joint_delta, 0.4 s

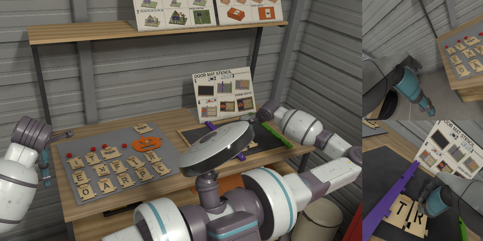R joints 135 92 -93 113 77 -62 25, 652 -549 59, 0 0 -100, 100 -3 0, 6, tips 21 44 154, 30 69 155, 6 71 154. L joints 31 85 58 130 90 -111 46, 455 476 303, 0 1 -100, -97 -26 0, 119, tips 21 14 152, 30 -130 154, 6 -130 154. Torso joints 284. Base. Camera -449 439 1021, 75 -40 -53, -44 -90 6

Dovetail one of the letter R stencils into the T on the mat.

R494501498503493507504494t503527490i499482493m500492496 B500500500
